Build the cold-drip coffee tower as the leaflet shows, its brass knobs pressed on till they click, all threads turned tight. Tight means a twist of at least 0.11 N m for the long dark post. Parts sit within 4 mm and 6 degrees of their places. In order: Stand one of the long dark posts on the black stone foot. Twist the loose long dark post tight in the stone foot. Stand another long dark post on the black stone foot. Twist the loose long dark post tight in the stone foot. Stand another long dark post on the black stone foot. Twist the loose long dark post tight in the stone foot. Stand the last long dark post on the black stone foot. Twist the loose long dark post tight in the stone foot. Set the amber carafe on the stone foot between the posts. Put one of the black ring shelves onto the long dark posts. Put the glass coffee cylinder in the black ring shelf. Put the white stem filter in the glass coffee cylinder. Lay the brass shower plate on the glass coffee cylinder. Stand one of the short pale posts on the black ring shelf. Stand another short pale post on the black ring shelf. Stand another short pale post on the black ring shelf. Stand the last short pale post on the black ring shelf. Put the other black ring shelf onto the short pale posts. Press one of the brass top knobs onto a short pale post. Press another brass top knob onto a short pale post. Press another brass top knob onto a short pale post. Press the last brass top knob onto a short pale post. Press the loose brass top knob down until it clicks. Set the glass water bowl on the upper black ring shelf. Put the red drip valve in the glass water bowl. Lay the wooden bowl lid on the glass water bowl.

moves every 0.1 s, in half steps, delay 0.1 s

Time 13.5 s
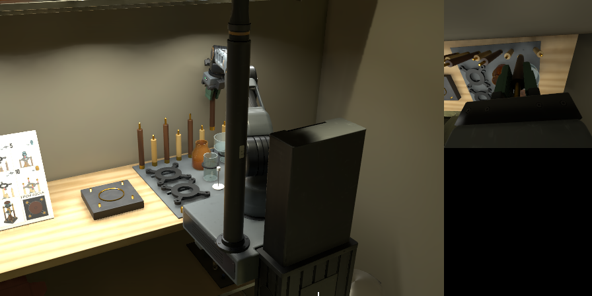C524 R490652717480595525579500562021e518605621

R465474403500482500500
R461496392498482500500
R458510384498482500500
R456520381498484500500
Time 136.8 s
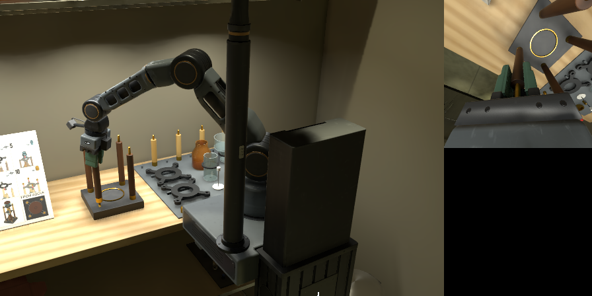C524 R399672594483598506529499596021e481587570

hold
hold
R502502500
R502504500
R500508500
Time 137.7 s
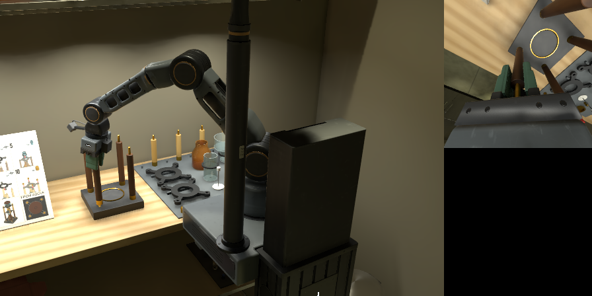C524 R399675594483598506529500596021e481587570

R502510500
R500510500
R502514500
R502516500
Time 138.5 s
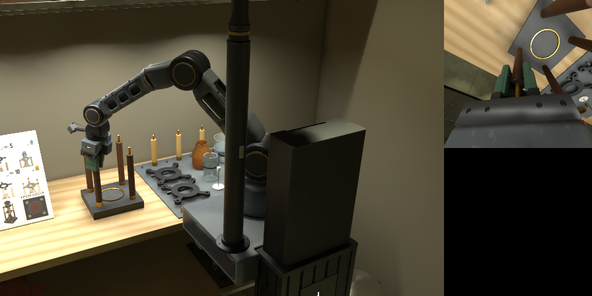C524 R399676594483598506529500596021e480588570

hold
hold
R502500500500500500511
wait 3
R500500500
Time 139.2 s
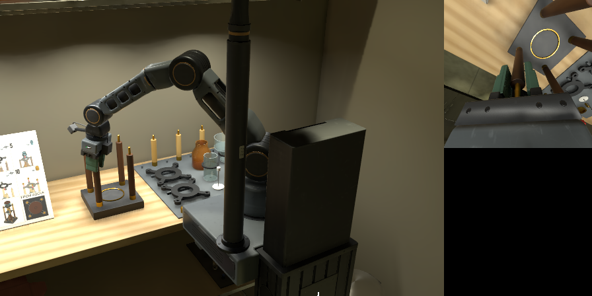C524 R400676594483598506529500596032e480588571

hold
R502500500499500496500
R506494499493500481500
R508490499489500468500
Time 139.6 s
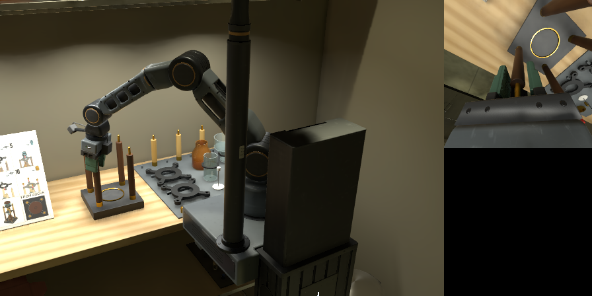C524 R400675594489599503529500596032e479589571

R504494501491500478500
R502500500497500493500
hold
hold
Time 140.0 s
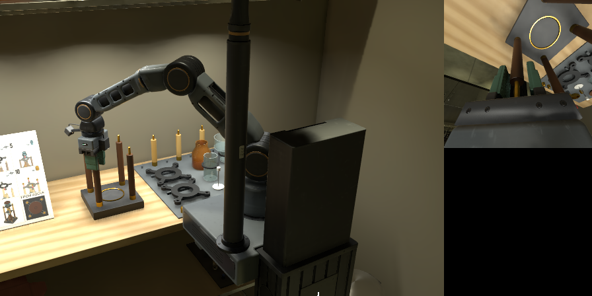C524 R401675594499600500529500596032e476592572

R500500500500500500483
R500500498
hold
R500500500500508500500
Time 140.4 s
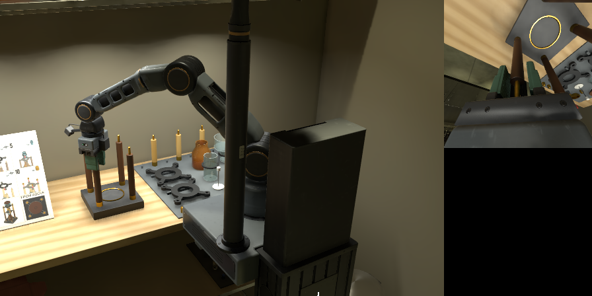C524 R401675594499600500529500596022e476592572

R500500500500546500500
R500500500500586500500
R500500500500602500500
R500500502500606500500
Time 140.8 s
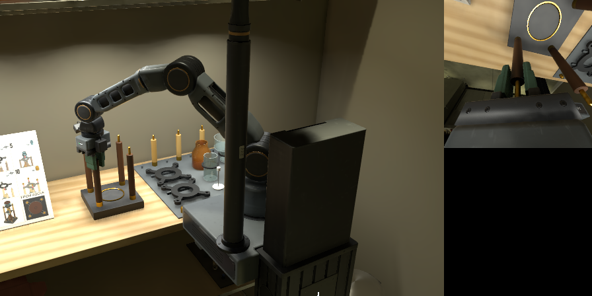C524 R401675594499600500574501567021e476592572

R502500502500608500500
R502500502500608500500
R502500502500606500500
R504500503500606500500
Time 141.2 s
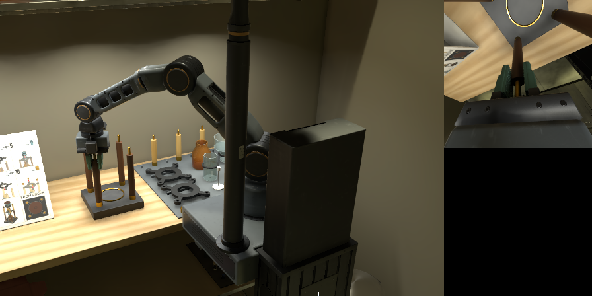C524 R400675593499600500600501491021e476592572

R504500503500608500500
R504500503500608500500
R506500503500608500500
R506500501500606500500
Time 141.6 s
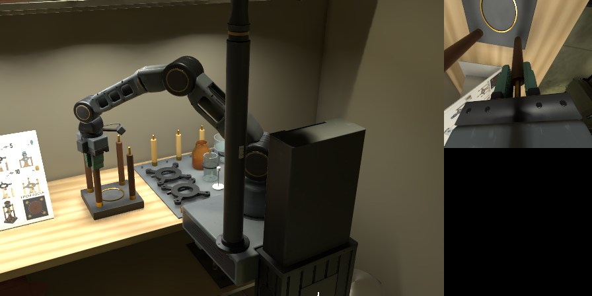C524 R400675594499600500561500421021e476592572

R506500501500606500500
R506500501500600500510
R506500501500562500509
R506500499500522500500
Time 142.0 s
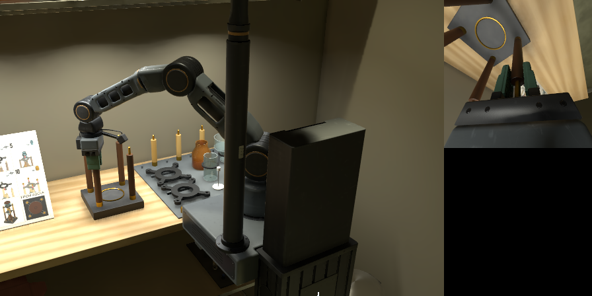C524 R400675594499600500501500400021e476592572

hold
hold
hold
R500500502500490500500
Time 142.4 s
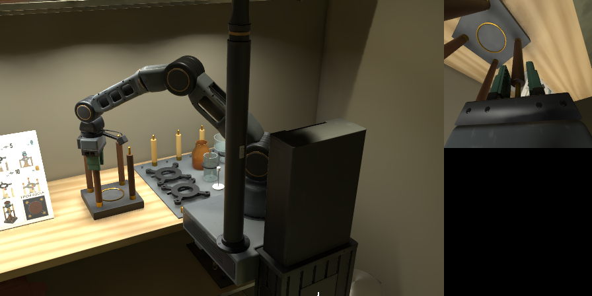C524 R401675594500600500496500400030e476592572

R502500502500450500500
R500500500500408500500
R500500500500388500500
R500500500500384500500
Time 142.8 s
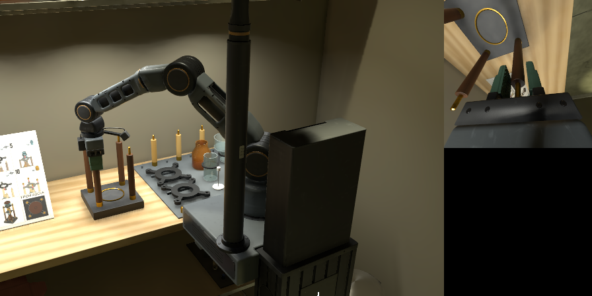C524 R401675594500600500553500415030e476592572

R500498500500384500500
R500498500500384500500
R500500500500386500500
R500500500500386500500
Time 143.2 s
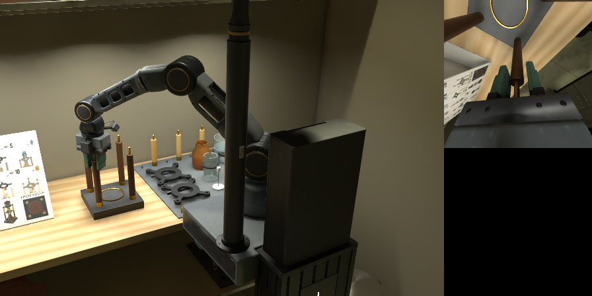C524 R401675594499600500597501477030e476592572

R500500500500384500500
R500500500500384500500
R502500500500384500500
R502500500500386500500
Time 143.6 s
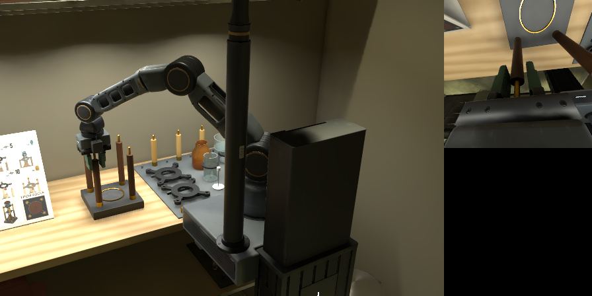C524 R401675594499600500572501569030e476592572

R500500500500386500500
R500500500500384500500
R500500500500384500500
R500500500502386500500
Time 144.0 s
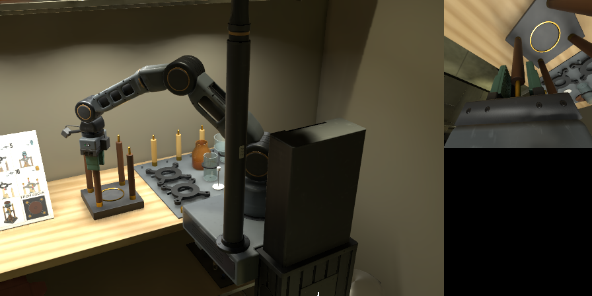C524 R401675594499600500492500600030e476592572

R500500500502386500500
R500500500500384498500
R500500500500384498500
R500500500500384500500
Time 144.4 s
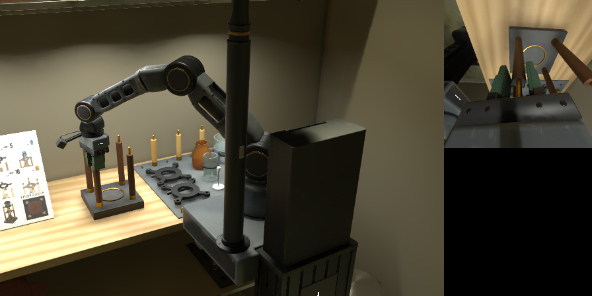C524 R401675594500600500418500557030e476592572

R500500500500384500500
R500500500500386500500
R500500500500386500500
R500498500500384500500
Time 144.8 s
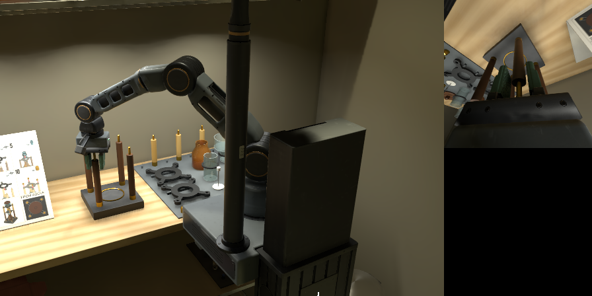C524 R401675594499600500401499484030e476592572

R502498500500384500500
R500500500500394500484
R500500500500434500500
hold
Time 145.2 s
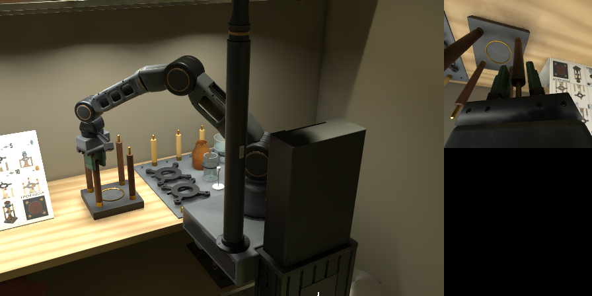C524 R401675594499600500446500416029e476592572

hold
hold
hold
hold
R500500502500548500504
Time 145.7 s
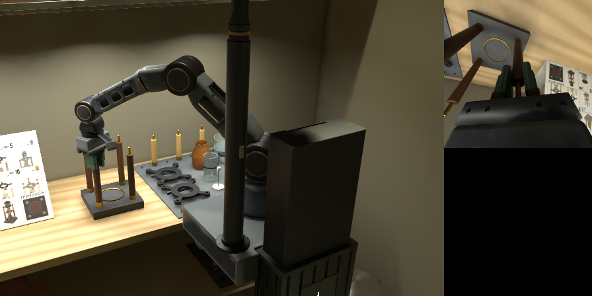C524 R401675594499600500447500415021e476592572

R500500502500598500500
R502500502500614500500
R502500502500616500500
R502500502500616500500
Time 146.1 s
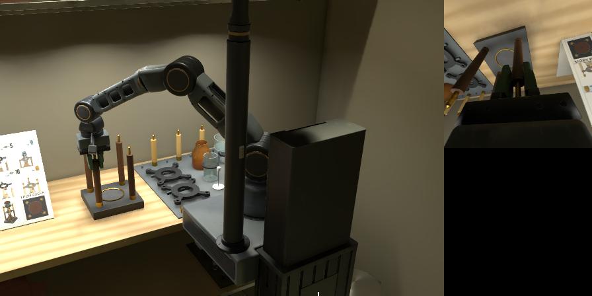C524 R401675594500600500402500480021e476592572

R502500502500614500500
R504500503500614500500
R504500503500616500500
R504500503500616500500
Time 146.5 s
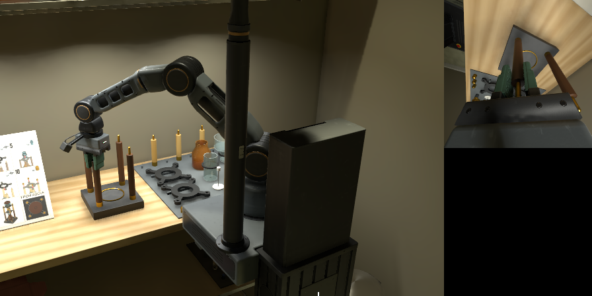C524 R400675594499600500422500563021e476592572

R506500501500616500500
R506500501500616500500
R506500501500616500500
R506500501500614500500
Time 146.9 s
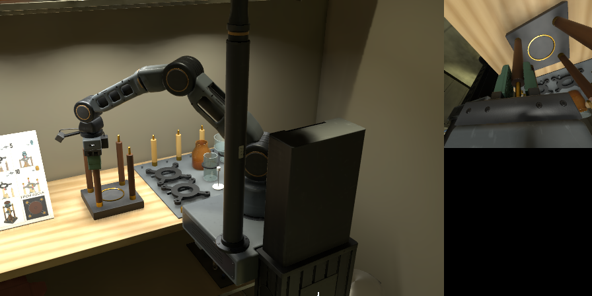C524 R400675594499600500489500599021e476592572

R506500499500614500500
R506500499500616500500
R506500499500616500500
R506500499498614500500
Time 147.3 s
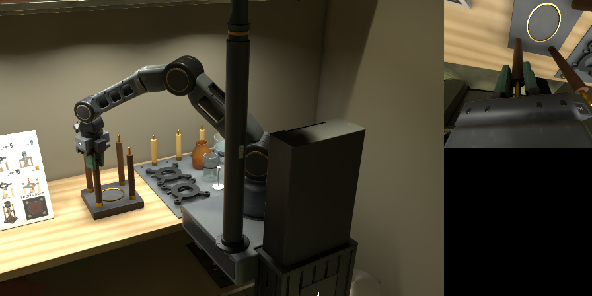C524 R400675594499600501577501564021e476592572

R507500497498614500500
R505500497498616500500
R505500497498616500500
R505500497500616500500
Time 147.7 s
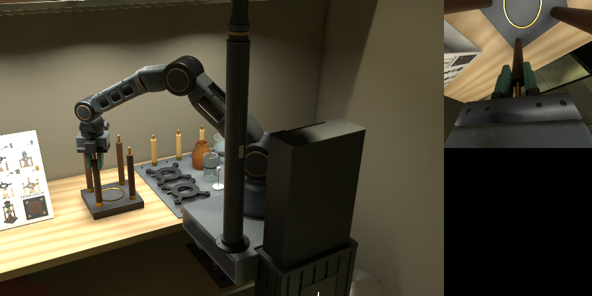C524 R400675594499600500600501491021e476592572

R503500496500614500500
R502500498500614500500
R502500498500616500500
R502500498500616502500
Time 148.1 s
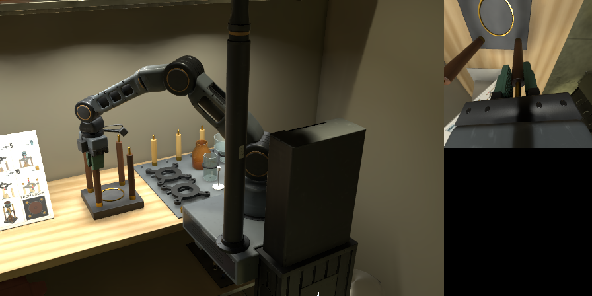C524 R401675594499600500557501418021e476592572

R500500498500606502510
R500500498500566500509
R500500500500524500500
R500500500
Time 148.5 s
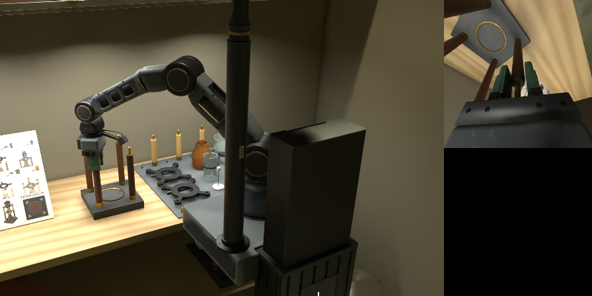C524 R401675594499600500497500400030e476592572

R500500500500490500500
R500500500500450500500
R500500500500406500500
R500500500500388500500
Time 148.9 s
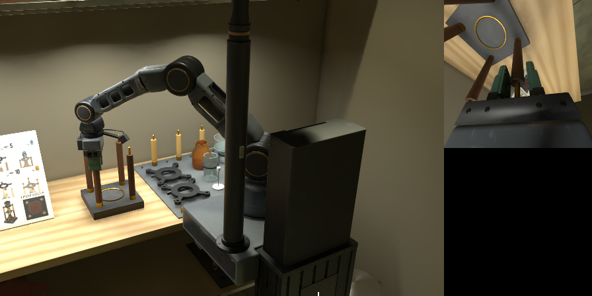C524 R401675594499600500534500406030e476592572

R500500500500386500500
R500500500500384500500
R502500500500384500500
R502500500500386500500
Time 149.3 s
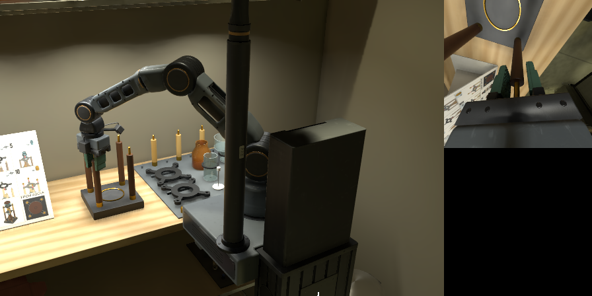C524 R401675594499600500594501467030e476592572

R500500500500386500500
R500500500500384500500
R500500500500384500500
R500498502500384500500
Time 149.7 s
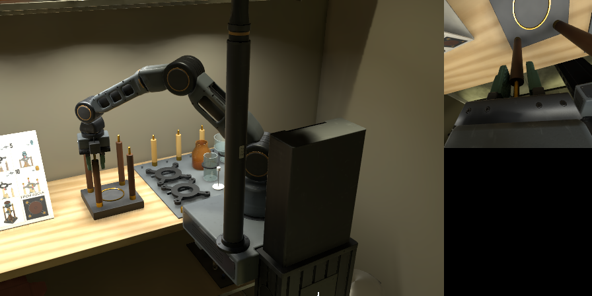C524 R401675594499600500586501552030e476592572

R500500502500384500500
R500500500500386500500
R500500500502386500500
R500500500502384500500
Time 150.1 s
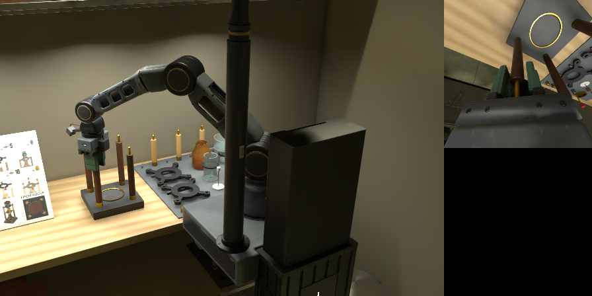C524 R401675594499600500514500599030e476592572

R500500500500384498500
R500500500500386498500
R500500500500386500500
R502498500500384500500
